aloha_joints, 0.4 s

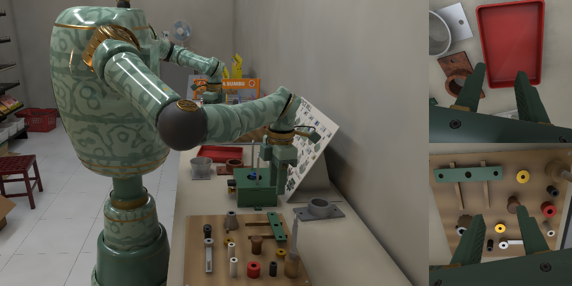R joints 58 54 -65 102 106 -109 -112, 438 -299 1008, 0 1 -100, 18 -98 -1, 38. L joints 35 75 -53 130 97 -100 53, 307 330 1000, 1 0 -100, 49 87 0, 36. Torso joints 452. Base. Camera 242 -1132 1431, 4 94 -34, 100 -4 0
[0.607, 1.308, -0.930, 2.264, 1.701, -1.738, 0.917, 0.32, 1.017, 0.949, -1.143, 1.789, 1.844, -1.904, -1.949, 0.35, 0.452, 0.000, 0.000, 0.000]

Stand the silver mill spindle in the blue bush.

[0.607, 1.307, -0.930, 2.263, 1.701, -1.738, 0.917, 0.32, 1.014, 1.056, -1.073, 1.606, 1.886, -1.870, -2.096, 0.35, 0.452, 0.000, 0.000, 0.000]
